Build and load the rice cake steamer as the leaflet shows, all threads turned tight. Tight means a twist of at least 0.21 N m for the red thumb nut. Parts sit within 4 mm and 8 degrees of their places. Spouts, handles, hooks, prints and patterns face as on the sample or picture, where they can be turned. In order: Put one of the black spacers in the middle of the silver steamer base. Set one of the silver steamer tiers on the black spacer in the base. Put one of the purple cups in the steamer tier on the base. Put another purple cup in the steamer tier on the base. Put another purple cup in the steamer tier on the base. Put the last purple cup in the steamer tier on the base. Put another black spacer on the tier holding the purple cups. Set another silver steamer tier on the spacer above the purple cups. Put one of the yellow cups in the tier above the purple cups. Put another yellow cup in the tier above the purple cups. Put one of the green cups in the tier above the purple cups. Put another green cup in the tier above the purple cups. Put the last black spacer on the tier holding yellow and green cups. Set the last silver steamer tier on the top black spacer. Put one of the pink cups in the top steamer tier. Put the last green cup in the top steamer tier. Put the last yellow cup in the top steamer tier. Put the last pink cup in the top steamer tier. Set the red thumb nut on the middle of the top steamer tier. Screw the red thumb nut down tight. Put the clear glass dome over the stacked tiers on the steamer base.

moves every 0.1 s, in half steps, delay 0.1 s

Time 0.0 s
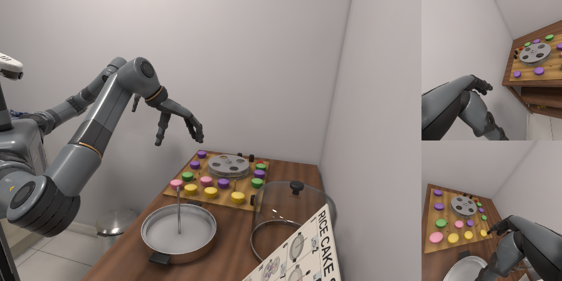C521 R477570429500600500590500543096t517487622i529606624m506607625r482607621e426575350 L425577549500600499410500457096t517513622i529394623m506393625r482393621e330579566

hold
R500496500 L500496500
R500490500e500490500 L500490500e500490500
R500480500e498480499 L500480500e500480500
R498470499e500470500 L498470499e500470500
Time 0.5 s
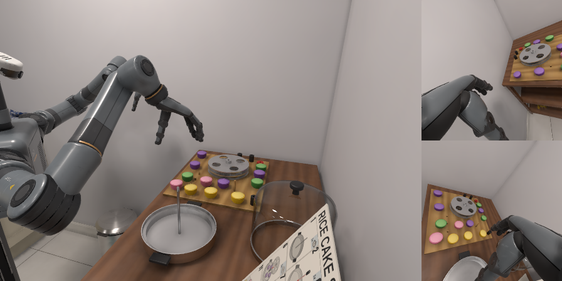C521 R477568429500600500590500543096t517487622i529606624m506607625r482607621e426574350 L425575549500600499410500457096t517513622i529394623m506393625r482393621e331578566

R498462499e500464500 L498462499e500462500
R500454500e503460503 L500454500e503458500
R500450500e503456505 L499450502e504456498
R500458500e502460501 L500458500e503462500
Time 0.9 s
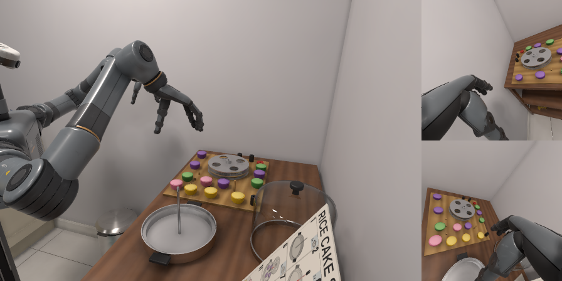C521 R477559429500600500590500543096t517487622i529606624m506607625r482607621e426567351 L425566549500600499410500457096t517513622i529394623m506393625r482393621e331570566

R500460500e500462500 L500462500e500462500
R499462502e500462500 L500462500e500462500
R500464500e498464499 L500464500e499464502
R500464500e500464500 L500462500e500462500
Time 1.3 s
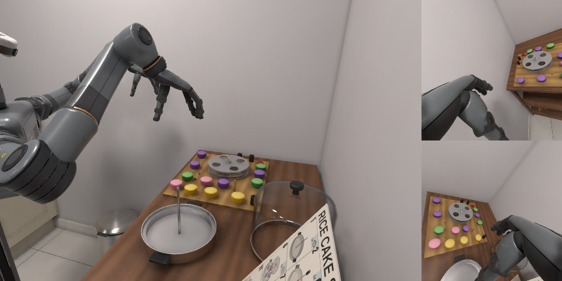C521 R477549429500600500590500543096t517487622i529606623m506607625r482607621e426556351 L425556549500600499410500457096t517513622i529394623m506393625r482393621e331559565

R500462500e500462500 L500462500e500462500
R500462500e500462500 L498462499e500462500
R500464500e498462499 L498464499e499462502
R498462499e498460499 L500460500e500460500
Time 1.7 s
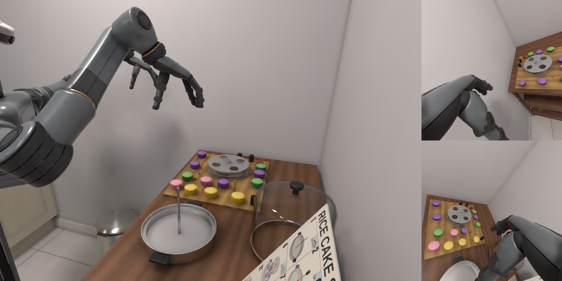C521 R477542429500600500590500543096t517487622i529606624m506607625r482607621e426549351 L425549549500600499410500457096t517513622i529394623m506393625r482393621e331553565

R498460499e500462500 L500460500e500462500
R500462500e500464500 L500464500e500464500
R500464500e500464500 L500464500e500464500
R500466500e500464500 L500464500e500464500
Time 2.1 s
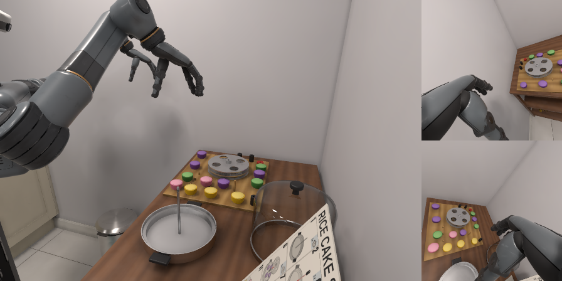C521 R477532429500600500590500543096t517487622i529606624m506607625r482607621e426539351 L425539549500600499410500457096t517513622i529394623m506393625r482393621e331543565

R499464502e500462500 L500462500e500462500
R499460502e500462500 L500462500e500462500
R500464500e500464500 L499464502e497464500
R500466500e500466500 L497466500e499466502
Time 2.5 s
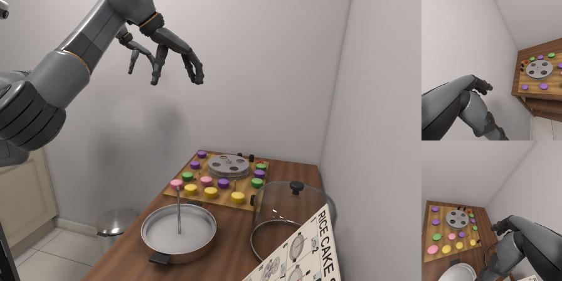C521 R477524429500600500590500543096t517487622i529606624m506607625r482607621e426531351 L425531549500600499410500457096t517513622i529394623m506393625r482393621e331534565

R500462500e500462500 L498462499e500462500
R500462500e498462499 L501462498e500462500
R498464499e500464500 L500466500e500466500
R498466499e498464499 L500466500e499464502
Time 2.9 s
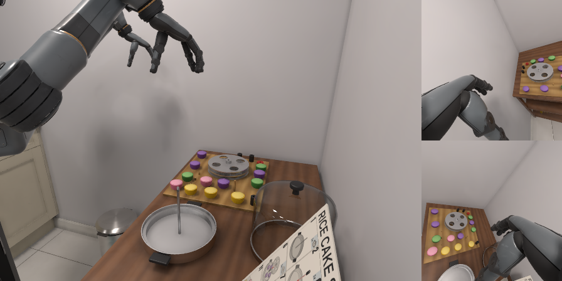C521 R477517429500600500590500543096t517487622i529606624m506607625r482607621e426525351 L425524549500600499410500457096t517513622i529394623m506393625r482393621e331528565

R500470500e497464495 L500470500e496464502
R500478500e497470495 L500478500e494470500
R500488500e498482499 L500488500
hold
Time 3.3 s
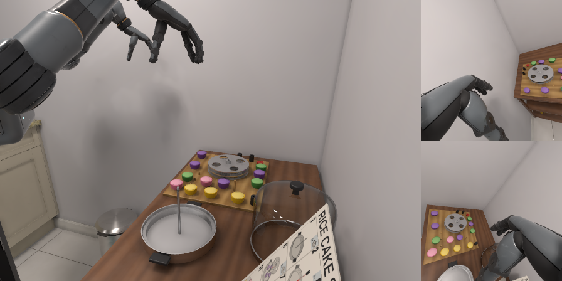C521 R477512429500600500590500543096t517487622i529606623m506607625r482607621e426517350 L424518549500600499410500457096t517513622i529394623m506393625r482393621e330520566

hold
hold
hold
hold
R494508495503494497500
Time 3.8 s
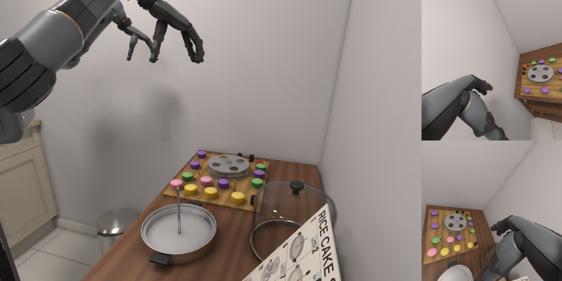C521 R477512429500600500590500543096t517487622i529606623m506607625r482607621e426517350 L425518549500600499410500457096t517513622i529394623m506393625r482393621e330520566

R488520492504486493500
R482532487505478491500
R478540486508474491500
R477542487509472489500e446520450
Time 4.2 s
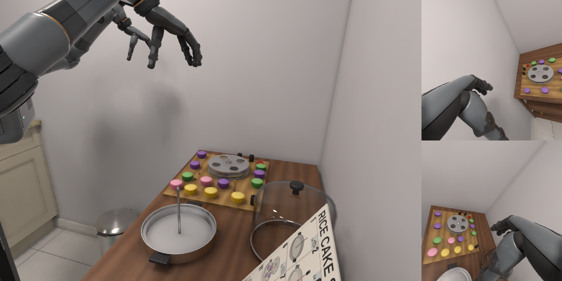C521 R474517428505600504584494554096t517487622i529606623m506607625r482607621e416517340 L425518549500600499410500457096t517513622i529394623m506393625r482393621e330520566

R478540489509472489500
R479542487509474489500
R481544486511472491500
R480546483511470491500
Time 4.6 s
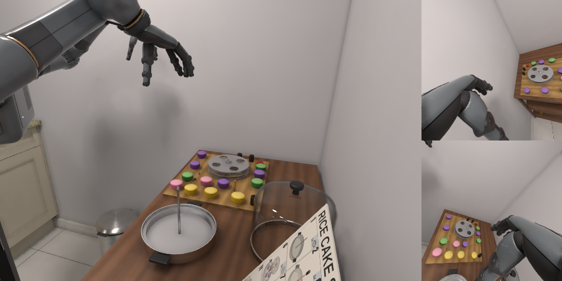C521 R470525426512599511571484568096t517487622i529606623m506607625r482607621e411528335 L424518549500600499410500457096t517513622i529394623m506393625r482393621e330520566

R479548482511470491500
R475548483512470492500
R475546486511470494500
R478546486511470494500
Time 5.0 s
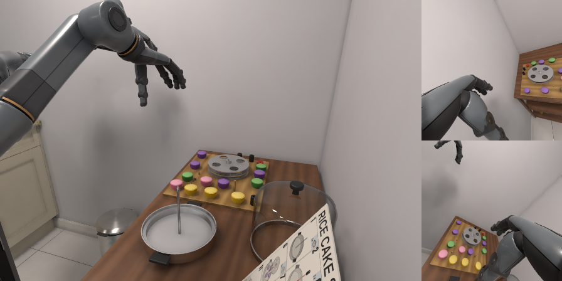C521 R465537423515596525550471582096t517487622i529606623m506607625r482607621e402555335 L425518549500600499410500457096t517513622i529394623m506393625r482393621e330520566

R479548487514470493500
R479548487514470496500
R479546484514468496500
R479546484514468496500
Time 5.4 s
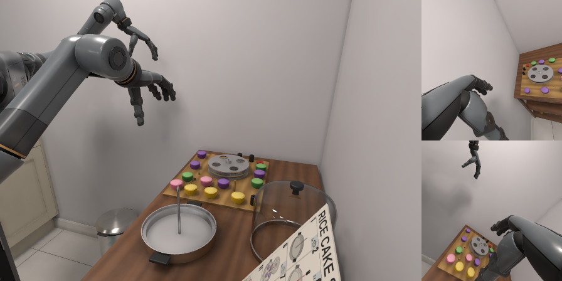C521 R460547420512592538528460587096t517487622i529606623m506607625r482607621e393569338 L425518549500600499410500457096t517513622i529394623m506393625r482393621e330520566

R479546487513470498500
R484538491511476499500
R488530492508482499500
R491518495506488500500
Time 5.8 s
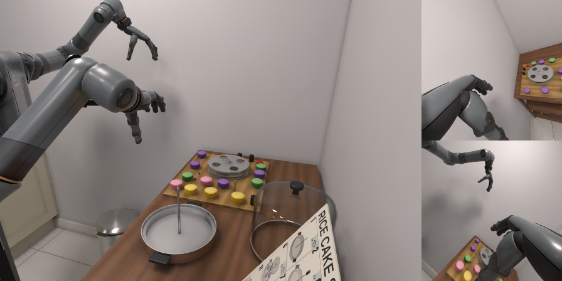C521 R456556418505587549509451587096t517487622i529606623m506607625r482607621e388577341 L425518549500600499410500457096t517513622i529394623m506393625r482393621e330520566

hold
hold
hold
B505500497
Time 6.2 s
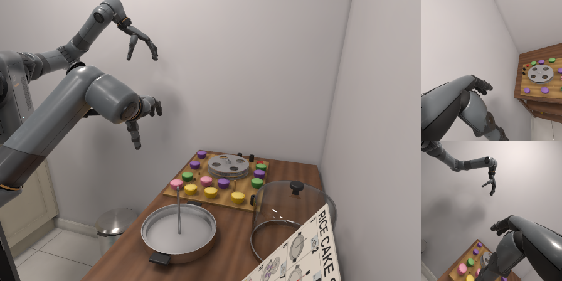C521 R455557417503586550506450586096t517487622i529606623m506607625r482607621e387577342 L425518549500600499410500457096t517513622i529394623m506393625r482393621e330520566

B518500491
B534499482
B545499475
B548499474
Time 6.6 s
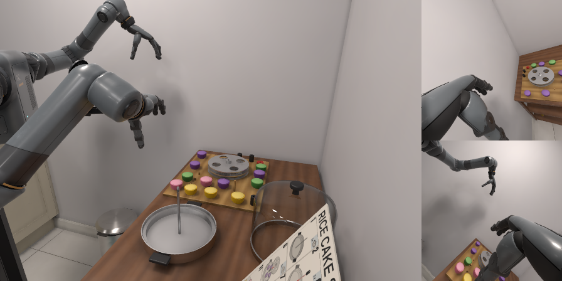C521 R461556417506586550509450586096t517487622i529606623m506607625r482607621e394577344 L436517549501600500408501460096t517513622i529394623m506393625r482393621e348520571

R510504501 B543499478
B532499483
B515500492
R483492495 B504500495
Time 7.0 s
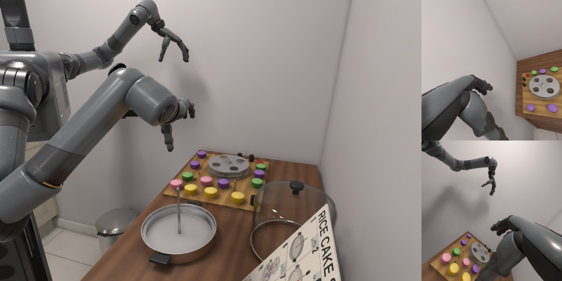C521 R479558416508587549515450585096t517487622i529606623m506607625r482607621e402577346 L462519550499600499406499466096t517513622i529394623m506393625r482393621e367520575

B502500486
L490496499 B505500470
R507504498 B508499455
L518506497 B511499443
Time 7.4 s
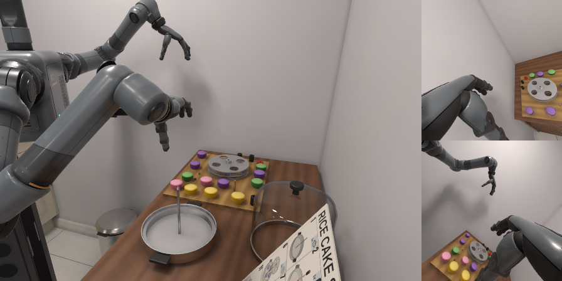C521 R475556409512587549519450584096t517487622i529606623m506607625r482607621e397577343 L466518544501600499404500471096t517513622i529394623m506393625r482393621e380520574

L511502494 B513499436
B513499431
L493496496 B514499428
B514499426
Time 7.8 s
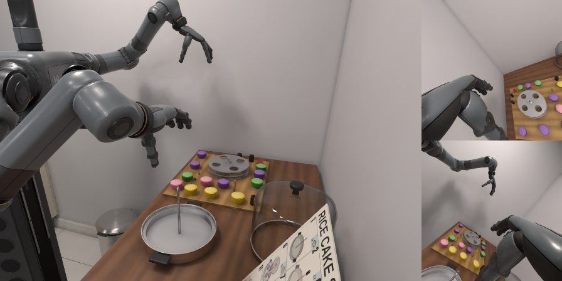C521 R473557385521587546536450579096t517487622i529606623m506607625r482607621e380577338 L490518519500600499400500491096t517513622i529394623m506393625r482393621e412520566

R500500500 B514499428
B513499432
B512499438
B511499447
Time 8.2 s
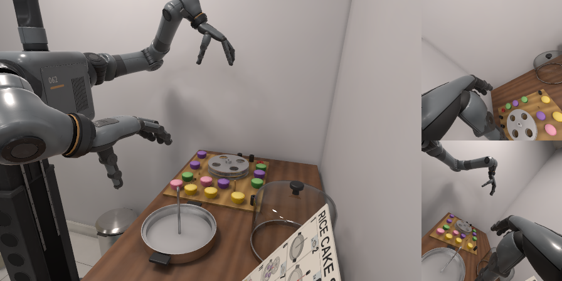C521 R463557362530587540552450569096t517487622i529606623m506607625r482607621e362577335 L509518488499600500401499513096t517513622i529394623m506393625r482393621e442520552

R496498502 L495496503 B508499459
R499498504 L498498506 B506499472
B503499485
R502498504 L499500507
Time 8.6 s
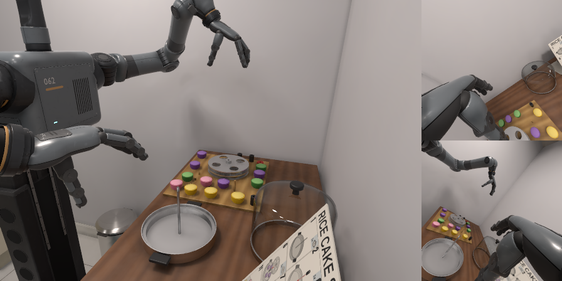C521 R455557350534586537559450563096t517487622i529606623m506607625r482607621e355577335 L515518471500600500403500524096t517513622i529394623m506393625r482393621e453520544

hold
hold
L498500499
hold
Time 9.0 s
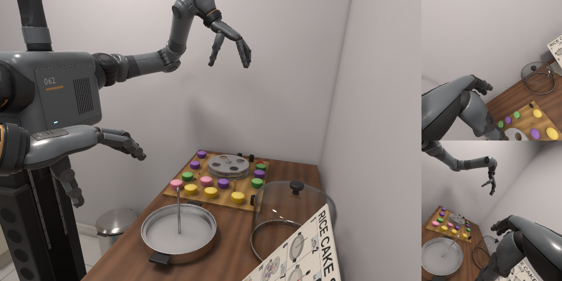C521 R455557350535587536560450563096t517487622i529606623m506607625r482607621e355577335 L516518471500600499403500524096t517513622i529394623m506393625r482393621e454520544

hold
hold
hold
hold
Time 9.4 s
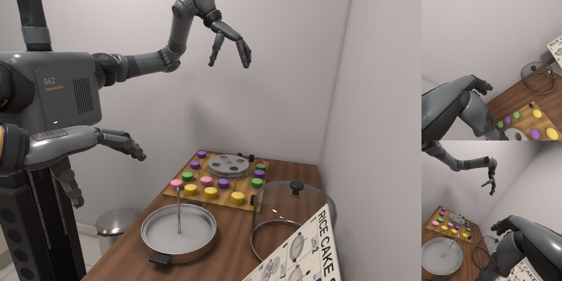C521 R455557350535587536560450562096t517487622i529606623m506607625r482607621e355577335 L516518471500600500403500524096t517513622i529394623m506393625r482393621e454520544

B500500500
Lm500512501r501507501
Lm500543489r503532498
Li500501500m500558465r505560475
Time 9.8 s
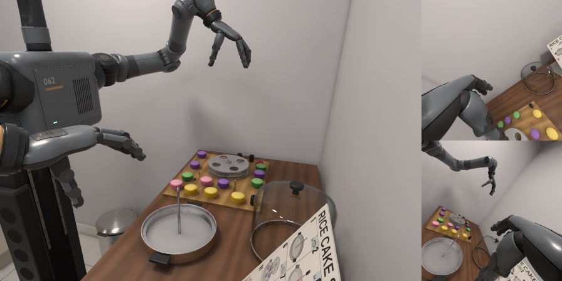C521 R455557350535587536560450562096t517487622i529606623m506607625r482607621e355577335 L516518471500600500403500525096t517513622i529394623m506402625r483399622e454520544

Lm500542456r504555450
Lm500518467r502529455
Lm500505486
Lm500502493r500501493
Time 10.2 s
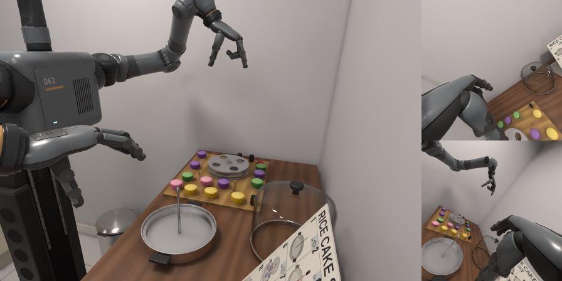C521 R455557350535587536560450562096t517487622i529606623m506607625r482607621e355577335 L516518471500600500403500524071t517513622i529395624m506455580r487460574e454520544

Lr500500495
L503508497500502500500t500495501i499510501r500499496
L508522494499504502500t500490502i499515502
L518544489496508502500t500489501i499515501
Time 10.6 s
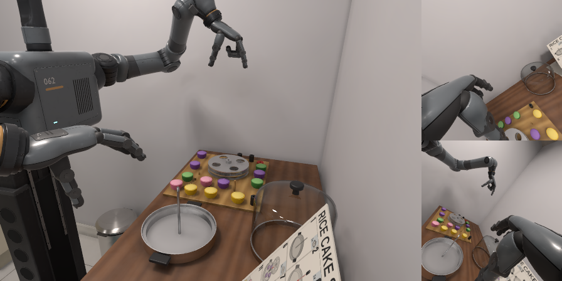C521 R455557350535587536560450562096t517487622i529606623m506607625r482607621e355577335 L516520470499600499403500526064t517510623i528402625m506456575r487460567e454521544

L529568483492514503500t500488500i499513500
L537582476492518503500t500488500i499511500
L538588475492518503500t500488500i499511500
L537590474492518506500t500487500i499510500
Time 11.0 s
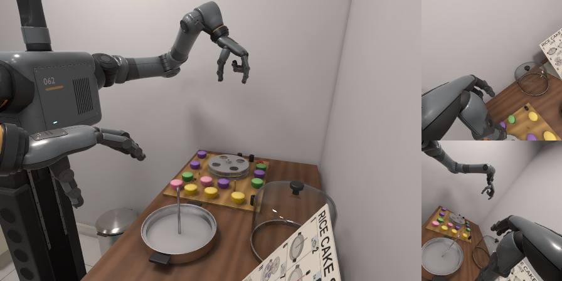C521 R455557350535587536560450562096t517487622i529606623m506607625r482607621e355577335 L521532467497600495406499534043t517496623i527417625m506456575r487460567e454527544

L538590472492518506500t500489500i500505500
L538590472492518503500t500499500i500503499r500500499
L538590475492518503500t500491499i499513497m500500498r500500498
L538590475492516506500t500499500i500501500m500500499r500501500
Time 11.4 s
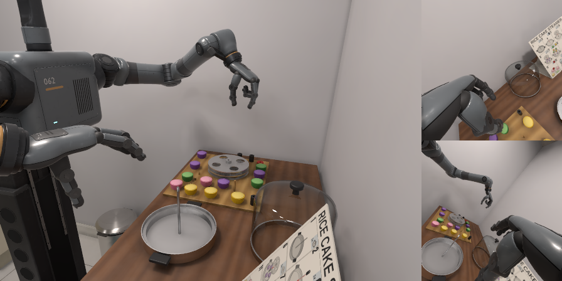C521 R455557350535587536560450562096t517487622i529606623m506607625r482607621e355577335 L530552460491599490412497547026t517484624i526426625m506456575r487460567e456537541

L539590473492516506500i500498501r500500501
L537592474492518506500t500500501i501494501m500500501r500500501
L535592475493516505500t500499500
L531592477495514503500i500499500
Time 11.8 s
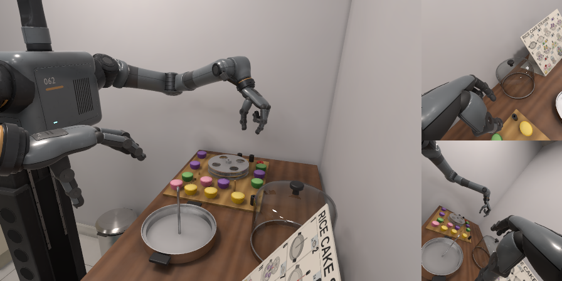C521 R455557350535587536560450562096t517487622i529606623m506607625r482607621e355577335 L538572454484598486419496559023t517482624i526428625m506456574r487460567e459546533

L527594481496512505500e512526462
L523596486496510505500
L519596487496508502500
L514598491497506500500
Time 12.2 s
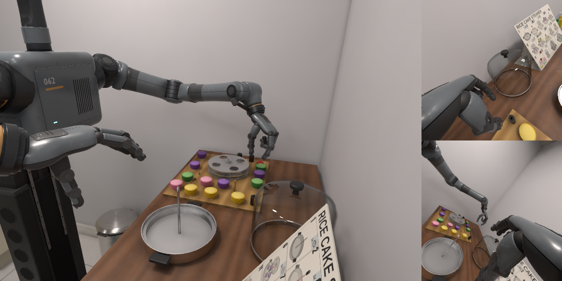C521 R455557350535587536560450562096t517487622i529606623m506607625r482607621e355577335 L544596449479596484426495567023t517481624i526427625m506456575r487460567e462555522

L508598494499504502500
L505586497
L501564498500502500500
L500540500
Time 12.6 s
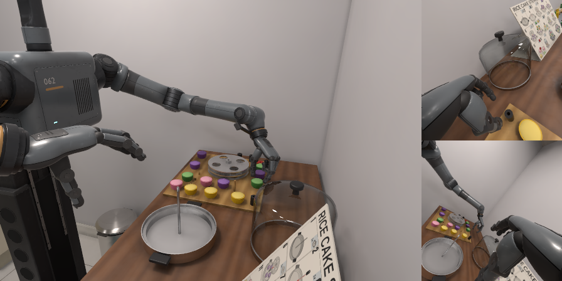C521 R455557350535587536560450562096t517487622i529606623m506607625r482607621e355577335 L546616448477596483428495570023t517481624i526427625m506456575r487460567e462561515

L499518502
hold
L500498500
hold
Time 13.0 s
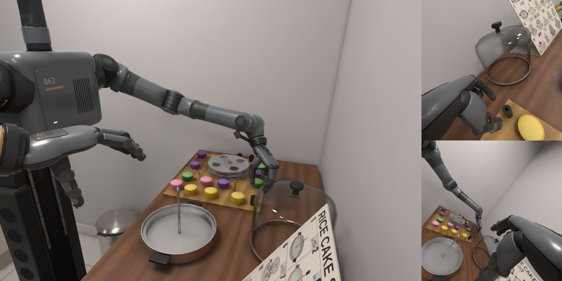C521 R455557350535587536560450562096t517487622i529606623m506607625r482607621e355577335 L546619448477596484429495570023t517481624i526427625m506456575r487460567e462562515

hold
L489510488
L479524479
L479538479
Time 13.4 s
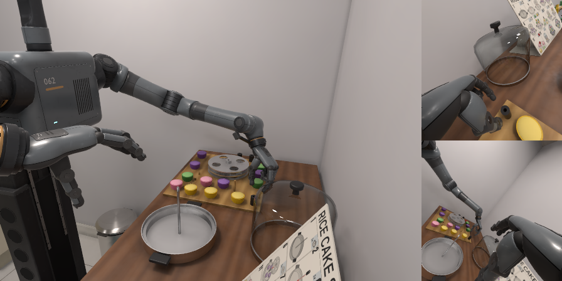C521 R455557350535587536560450562096t517487622i529606623m506607625r482607621e355577335 L544622445477596484429495570023t517481624i526427625m506456575r487460567e461563515

L485544484
L491538492
L497526497
L500514500
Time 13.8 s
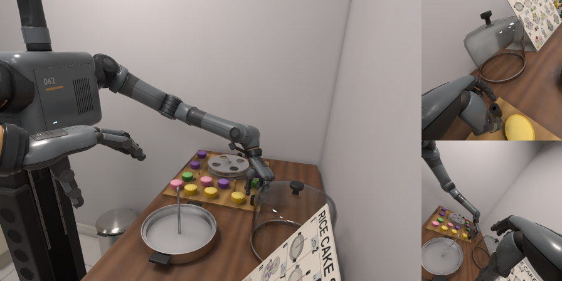C521 R455557350535587536560450562096t517487622i529606623m506607625r482607621e355577335 L542629443477596484429495570023t517481624i526427625m506456575r487460567e460566513

hold
hold
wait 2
Lt500495500i500504500
hold
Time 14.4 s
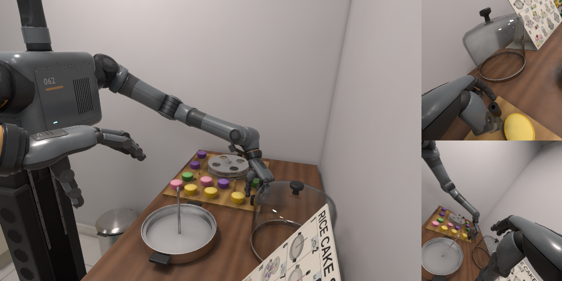C521 R455557350535587536560450562096t517487622i529606623m506607625r482607621e355577335 L542630443477596484429495570021t517480624i526428625m506456575r487460567e460566512

Li500504500
Lt500496500i500504500
Lt500496500i500504500
Lt500496500i500504500
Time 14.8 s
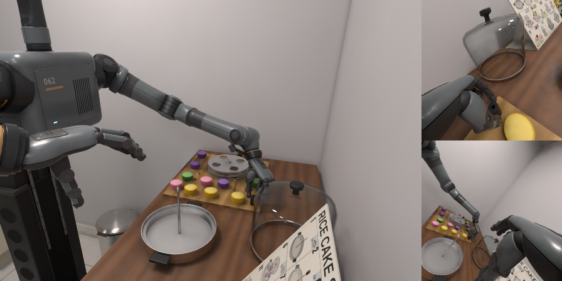C521 R455557350535587536560450562096t517487622i529606623m506607625r482607621e355577335 L542630443477596484429495570013t517474624i525433625m506456575r487460567e460566512

Lt500496500i500504500
Lt500496500i500504500
Lt500499500i500502500
Lt500495498i499505498m500500498r500500498
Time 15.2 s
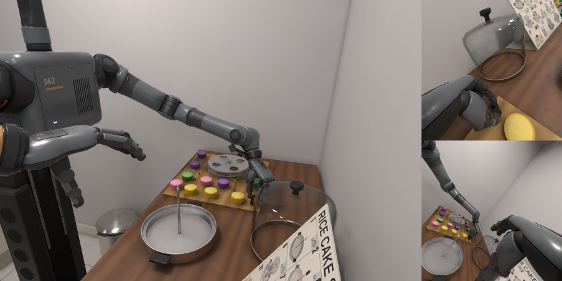C521 R455557350535587536560450562096t517487622i529606623m506607625r482607621e355577335 L542630443477596484429495570009t517472624i525436625m506456575r487460567e460566512

L500502500t501493498i500507498m500500497r500500497
Lt501491498i499508498m500500497r500500497
L498488499m500500497r500500497
L497466500m500500497r500500497
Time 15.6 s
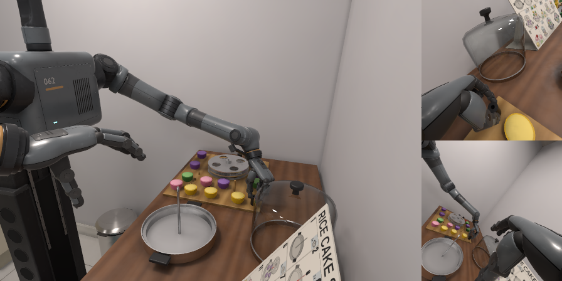C521 R455557350535587536560450562096t517487622i529606623m506607625r482607621e355577335 L542630443477596484429495570008t516470623i525437625m506456571r487460563e460566513

L490442494i499508497m500500497r500500497e502480531
L478420486i499509497m500500497r500500497
L459414477500498500500t502491498m500500497r500500497
L443424468t502490497i499510497m500500497
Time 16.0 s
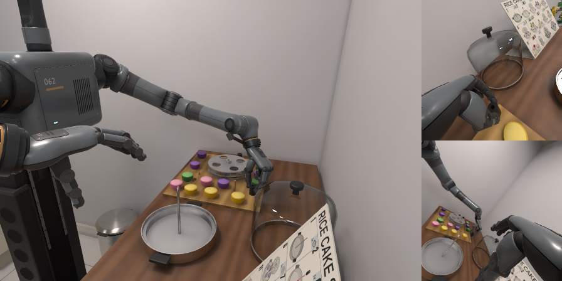C521 R455557350535587536560450562096t517487622i529606623m506607625r482607621e355577335 L538616441478596484428495570008t516471623i525437625m506456568r487460560e460563518

L429440459m500500497r500499498
L422452453
L418464451499498502500m500499498r500499499
L416466450
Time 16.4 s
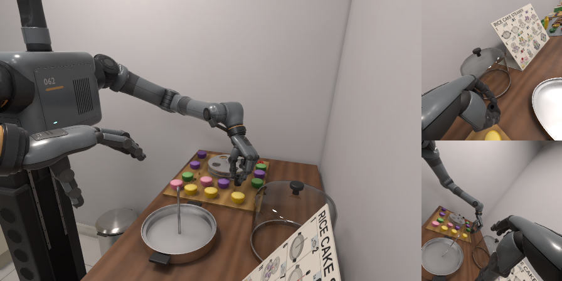C521 R455557350535586536560450562096t517487622i529606623m506607625r482607621e355577335 L522604432478596483427495569007t516470623i525437625m506456564r487459558e457562526

L415466449t503491498r500499499
L415466449
L416468450
L416468450500498500500
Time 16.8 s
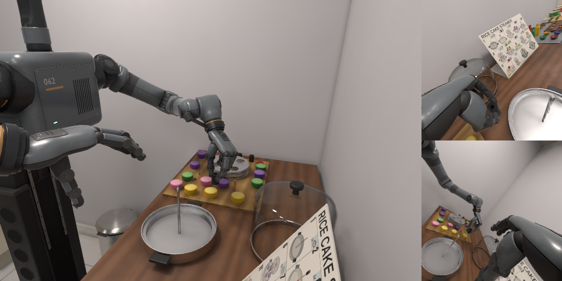C521 R455557350535587536560450562096t517487622i529606623m506607625r482607621e355577335 L503596421478596483427496568007t517470623i525438625m506455563r487458557e455564527

L416466450
L418466451
L428470458
L444478467500500503500
